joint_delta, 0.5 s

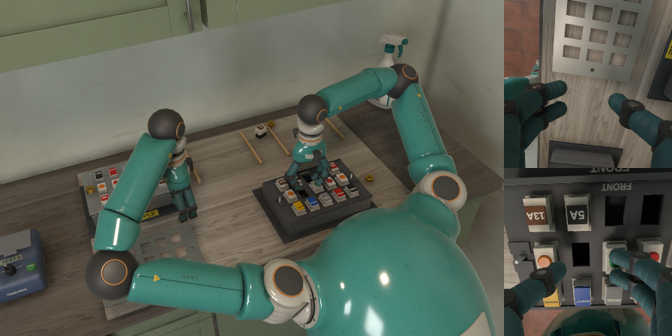R joints 138 57 -72 120 -60 93 14, 357 -52 1014, 1 0 -100, -16 -99 0, 42, tips 0 -30 145, 12 29 146, -12 29 147. L joints 137 94 -68 112 -57 113 52, 394 295 1091, 1 0 -100, 100 -8 1, 41, tips 0 29 146, 12 -28 147, -12 -29 146. Torso joints 367. Base. Camera -344 553 1880, 64 -39 -66, -55 -84 -3

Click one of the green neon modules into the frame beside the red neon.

R487511478526479472500504t500499500i500503500m500503500 L500498500497499500499501t500500500i500500500m500500500 B500500500
